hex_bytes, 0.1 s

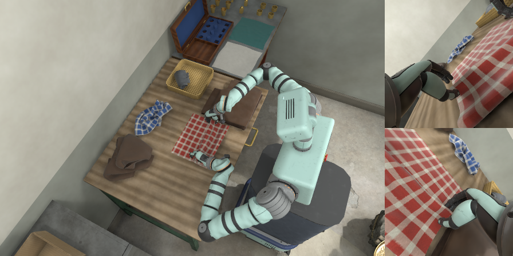R 44 1322 803, 16 99 -7, -91 17 37, 26, tips 12 20 105, 18 59 105, 4 59 105. L -48 1316 582, -38 89 24, 75 45 -48, 27, tips 13 -20 104, 17 -59 105, 4 -59 106. Base. Camera 2148, -4 86 50, 100 5 0

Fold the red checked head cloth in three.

8018097FB800800800AC38008008008008008008008008007F68007F9800800800AC2800800800800800800800800800800800800
